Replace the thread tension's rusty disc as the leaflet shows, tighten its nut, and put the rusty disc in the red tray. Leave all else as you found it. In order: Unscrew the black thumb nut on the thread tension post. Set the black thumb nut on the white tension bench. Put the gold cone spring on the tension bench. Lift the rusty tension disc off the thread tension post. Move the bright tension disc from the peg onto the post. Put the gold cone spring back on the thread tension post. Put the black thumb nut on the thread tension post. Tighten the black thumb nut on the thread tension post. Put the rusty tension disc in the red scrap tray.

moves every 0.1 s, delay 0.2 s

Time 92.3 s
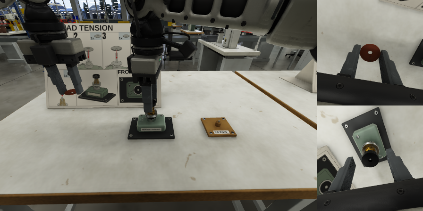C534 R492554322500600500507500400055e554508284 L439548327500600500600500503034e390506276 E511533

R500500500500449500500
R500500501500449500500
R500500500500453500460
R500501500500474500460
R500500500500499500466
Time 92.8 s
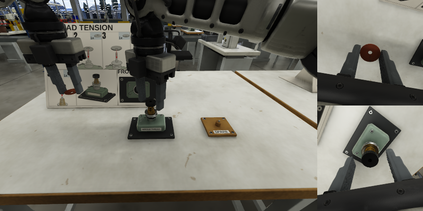C534 R493553322500600500586500448050e554511286 L439547327500600500600500503034e390506276 E511533

R500500500500524500500
R500500500500543500500
R500500500500550500500e498490496
R500500500500551500500
R500500500499551500500
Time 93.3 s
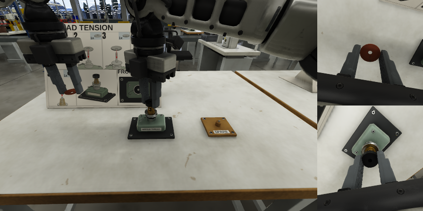C534 R492553321500600500566500425025e554509285 L439547327500600500600500503034e390506276 E511533

R500500500499551500500
R500500500500551500500
R500500500500550500500
R500500500500550500500
R500500500500551500500e497490495
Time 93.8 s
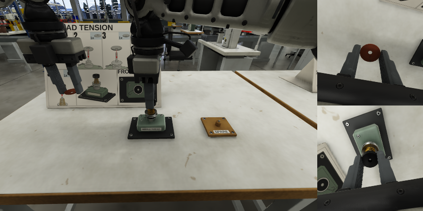C534 R493553321500600500485500401025e554506284 L439547327500600500600500503034e390506276 E511533

R500500500500551500500
R500500500500551500500
R500500500500551500500
R500500500500551500500
R500500500500550500500e495489493
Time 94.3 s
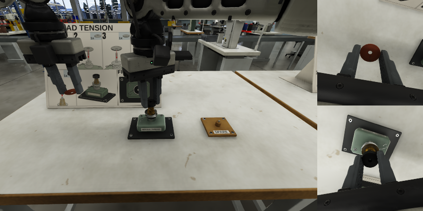C534 R493554321500600500410500457025e552501281 L439548327500600500600500503034e390506276 E511533

R500500500500550500500
R500500500500551500500
R500500500500551500500
R500500500500551500500
R500500500500551500500
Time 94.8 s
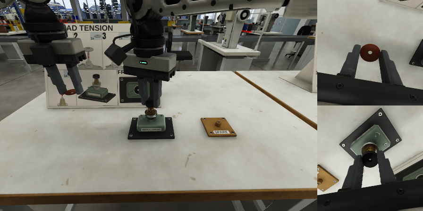C534 R493554321500600500418500558025e549496277 L439548327500600500600500503034e390506276 E511533

R500500500500551500500
R500500500500548500500e490490490
R500500500500530500500
R500500500500512500500
hold
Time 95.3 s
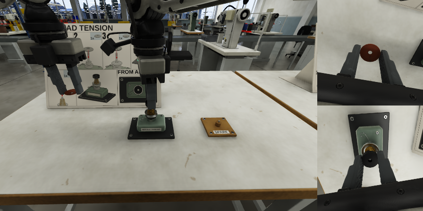C534 R493554321500600500494500600025e545491273 L439548327500600500600500503034e390506276 E511533

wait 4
R500501500
hold
hold
R500501500500518500500
R500501500500532500500
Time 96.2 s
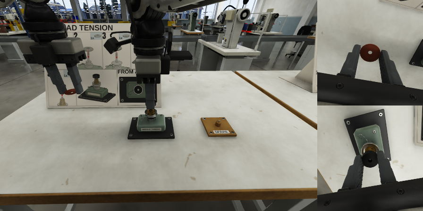C534 R493554321500600500498500600025e545491273 L439548327500600500600500503034e390506276 E511533

R500501500500524500500
R500501500500510500500
hold
hold
R500501500500502499540
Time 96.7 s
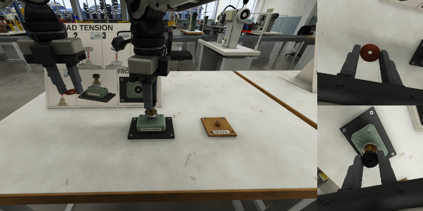C534 R492554321500600500527500596026e544490271 L439548327500600500600500503034e390506276 E511533

hold
R500500500500501500500
hold
R500492500
R501480500
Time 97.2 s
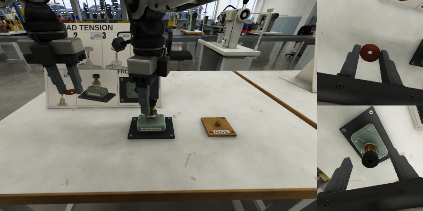C534 R493554321500600500529500596066e544490271 L439548327500600500600500503034e390506276 E511533

R509475494
R524479484
R536486476
R541493472
R542497471
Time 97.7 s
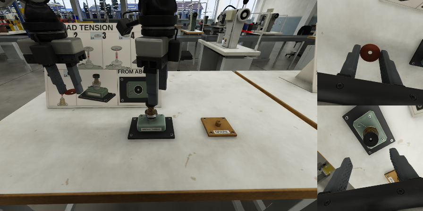C534 R500544317500600500529500596066e549485267 L439548327500600500600500503034e390506276 E511533

R543498471
R543498472
R543499472
R543499472
R543498471e546510474
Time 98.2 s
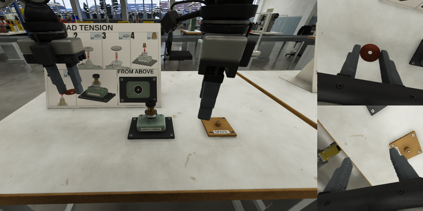C534 R526542299500600500529500596066e577477249 L439548327500600500600500503034e390506276 E511533

R543498471e551520479
R544499472e550526479
R539499475e542526480
R531498480
R520499487
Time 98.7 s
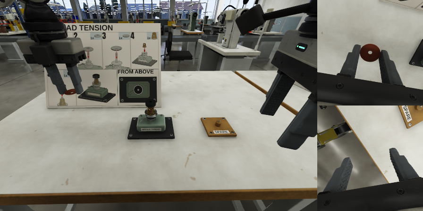C534 R548542284499600501529500596066e603487236 L439548327500600500600500503034e389506276 E511533

R509500495
hold
hold
R500500500
B500500501
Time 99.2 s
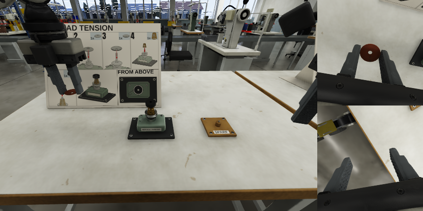C534 R554542281500600500529500596066e607491232 L439548327500600500600500503034e390506276 E511533

B499500505
B499500511
B498500517
B498500522
B497500528
L499500500 B496500533
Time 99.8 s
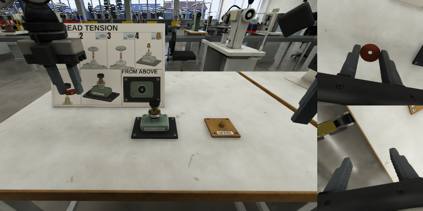C534 R554542281500600500529500596066e607491233 L439548327500600500600500503034e389506275 E511533

B496500538
B496500543
L500500500 B495500548
R499500500 B494499552
B493499557
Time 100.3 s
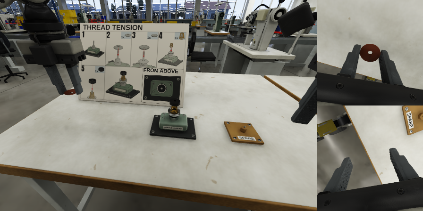C534 R554542281500600500529500596066e607491232 L439548327500600500600500503034e389506276 E511533

B493500561
B493500565
L499500499 B493500568
B493499571
B492499574
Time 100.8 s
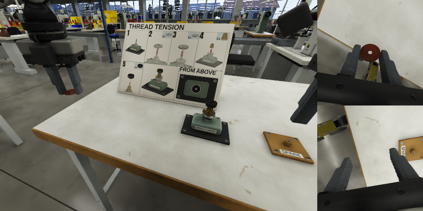C534 R554542281500600500529500596066e606490235 L439548327500600500600500503034e388507272 E511533

B492499577
L500500500 B491500579
R500500501 B491500580
B491499582
B491499583
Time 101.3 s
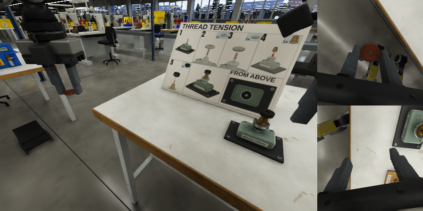C534 R554542281500600500529500596066e606490235 L438548326500600500600500503034e387507272 E511533

B491499584
B491499584
B491499584
B491500583
B491500583
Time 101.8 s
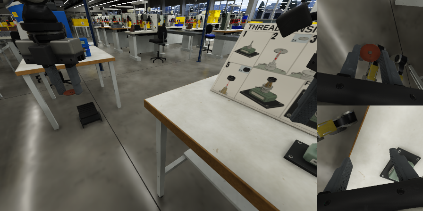C534 R554542281500600500529500596066e607490232 L438548326500600500600500503034e389507275 E511533

B492499582
B492499580
B492499577
B491500575
B492500573
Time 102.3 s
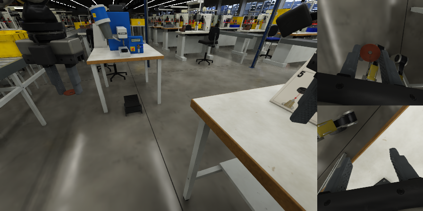C534 R554542281500600500529500596066e607490232 L438548326500600500600500503034e389507275 E511533

B493499570
B493499566
B493500562
B493500558
B494500555
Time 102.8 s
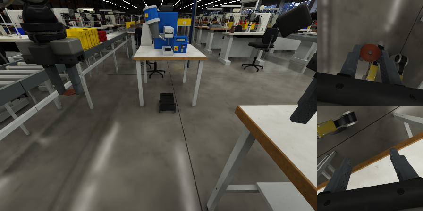C534 R554542281500600500529500596066e606490235 L438548326500600500600500503034e388507273 E511533

R501500499 B495500550
B495500545
L501500500 B496499540
B496499536
L501500501 B497500530
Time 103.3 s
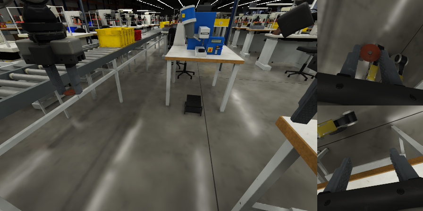C534 R554542281500600500529500596066e607490234 L438548326500600500600500503034e388507274 E511533

B497500524
B498500519
B499500514
L501500500 B499500508
hold
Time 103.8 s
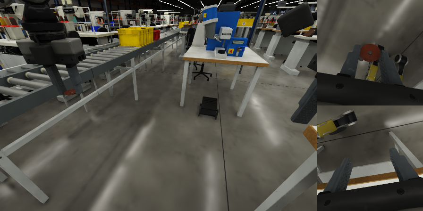C534 R554542281500600500529500596066e607491233 L439548327500600500600500503034e389506275 E511533

R501500499
hold
R500500500
hold
hold
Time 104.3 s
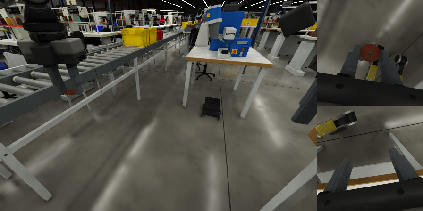C534 R554542281500600500529500596066e607491232 L439548327500600500600500503034e390506276 E511533

B501500500
B506500500
B514500500
B523500500
B532500500
B540500501
B547500501
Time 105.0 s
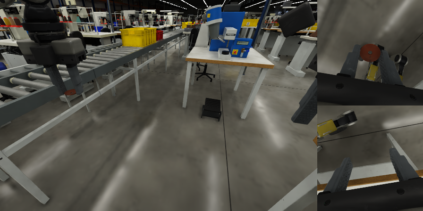C534 R554541281500600500529500596066e607491232 L439548327500600500600500503034e390506276 E511533

B553500501
B559500500
B563500500
B565500501
B567500501
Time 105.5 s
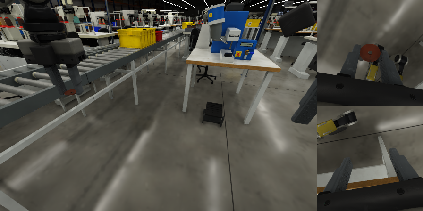C534 R554542281500600500529500596066e607491232 L439548327500600500600500503034e389506276 E511533

B568500501
B567500501
B566500501
B563500500
B559500500
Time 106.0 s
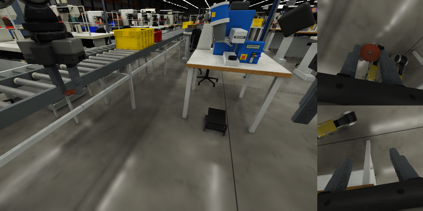C534 R554542281500600500529500596066e607491232 L439548327500600500600500503034e390506276 E511533

B554500501
B548500501
B541500500
B533500500
B525500500
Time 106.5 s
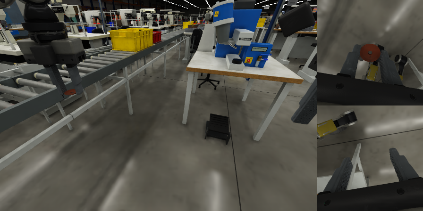C534 R554542281500600500529500596066e607491232 L439548327500600500600500503034e389506276 E511534

B517500500
B508500500
B503500498
B505500494
B511500488
